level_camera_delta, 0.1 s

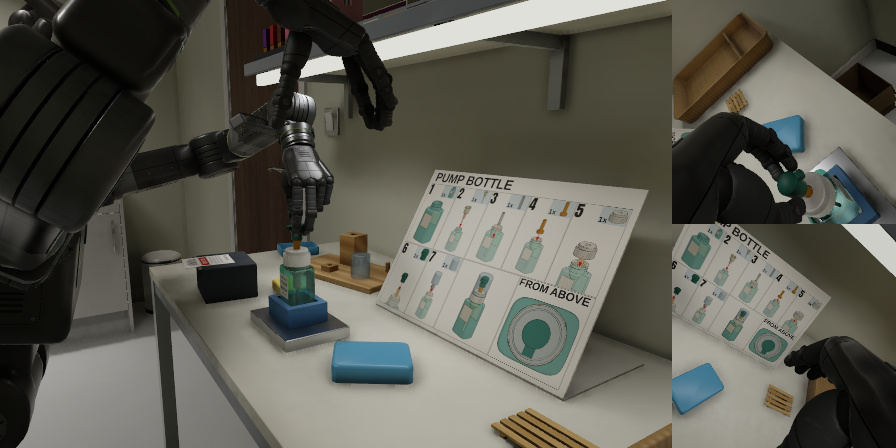R -9 -13 567, 0 100 0, 92 0 40, 96, tips 15 -12 123, 21 106 124, 4 106 125, -13 107 122, -28 104 102. L -67 161 823, -5 100 0, -36 -2 93, 23, tips 15 -27 124, 24 -65 125, 6 -64 125, -10 -43 56, -22 -42 51. Base. Camera 347, 0 19 98, 100 1 0

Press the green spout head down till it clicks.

R500500500500500500500 L500500500500500500507t500502500i500497500m500495500r500502506l500502505 B500500500
